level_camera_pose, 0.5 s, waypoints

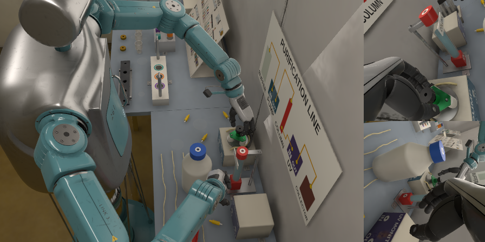R 137 967 520, 47 88 0, 0 0 100, 36, tips 15 21 125, 21 72 126, 4 71 125. L 210 1000 798, 0 100 0, -65 0 76, 34, tips 15 -20 125, 21 -68 126, 4 -69 126. Base. Camera 1146, 0 77 64, 100 -1 0
R534742380547588500500500600036t500500500i500500500m500500500 L552750449500600500435500576034t500500500i500500500m500500500 B500500500

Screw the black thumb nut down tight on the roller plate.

L553750449500600500400500503035t500498500i500496499m500497500
